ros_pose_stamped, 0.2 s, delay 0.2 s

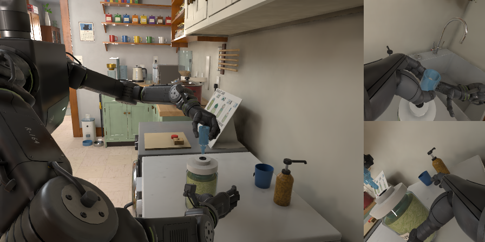R 524 -105 956, -2 98 -17, 100 2 0, 81, tips 13 -31 89, 18 110 89, 4 110 91, -11 111 87, -26 104 71. L 529 -23 1093, -30 -76 -58, -93 36 0, 26, tips 13 -19 104, 20 -57 106, 5 -58 105, -8 -36 47, -18 -35 43. Base. Camera 315 -678 1324, 21 94 -26, 98 -21 2
right_pose: {position: {x: 0.5244, y: -0.1051, z: 0.9564}, orientation: {x: -0.537, y: -0.546, z: -0.450, w: 0.459}}
right_gripper: {position: 0.0806}
right_thumb: {thumb_x: 0.0132, thumb_y: -0.0312, thumb_z: 0.0889}
right_index: {index_x: 0.0179, index_y: 0.1099, index_z: 0.0895}
right_middle: {middle_x: 0.0037, middle_y: 0.1102, middle_z: 0.0910}
right_ring: {ring_x: -0.0105, ring_y: 0.1111, ring_z: 0.0874}
right_little: {little_x: -0.0256, little_y: 0.1041, little_z: 0.0712}
left_pose: {position: {x: 0.5291, y: -0.0227, z: 1.0928}, orientation: {x: 0.501, y: -0.733, z: 0.259, w: 0.379}}
left_gripper: {position: 0.0263}
left_thumb: {thumb_x: 0.0130, thumb_y: -0.0186, thumb_z: 0.1044}
left_index: {index_x: 0.0196, index_y: -0.0573, index_z: 0.1057}
left_middle: {middle_x: 0.0050, middle_y: -0.0579, middle_z: 0.1050}
left_ring: {ring_x: -0.0084, ring_y: -0.0361, ring_z: 0.0468}
left_little: {little_x: -0.0183, little_y: -0.0349, little_z: 0.0429}
base: {forward: 0.0000, left: 0.0000, turn_left: 0.000}

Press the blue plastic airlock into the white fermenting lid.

right_pose: {position: {x: 0.5242, y: -0.1045, z: 0.9567}, orientation: {x: -0.537, y: -0.546, z: -0.450, w: 0.458}}
right_gripper: {position: 0.0800}
right_thumb: {thumb_x: 0.0129, thumb_y: -0.0313, thumb_z: 0.0894}
right_index: {index_x: 0.0180, index_y: 0.1106, index_z: 0.0890}
right_middle: {middle_x: 0.0038, middle_y: 0.1103, middle_z: 0.0909}
right_ring: {ring_x: -0.0105, ring_y: 0.1112, ring_z: 0.0873}
right_little: {little_x: -0.0260, little_y: 0.1053, little_z: 0.0693}
left_pose: {position: {x: 0.5289, y: -0.0241, z: 1.0876}, orientation: {x: 0.495, y: -0.737, z: 0.258, w: 0.381}}
left_gripper: {position: 0.0113}
left_thumb: {thumb_x: 0.0135, thumb_y: -0.0316, thumb_z: 0.1014}
left_index: {index_x: 0.0188, index_y: -0.0502, index_z: 0.1042}
left_middle: {middle_x: 0.0054, middle_y: -0.0512, middle_z: 0.1025}
left_ring: {ring_x: -0.0085, ring_y: -0.0363, ring_z: 0.0464}
left_little: {little_x: -0.0179, little_y: -0.0349, little_z: 0.0430}
base: {forward: 0.0000, left: 0.0002, turn_left: 0.000}
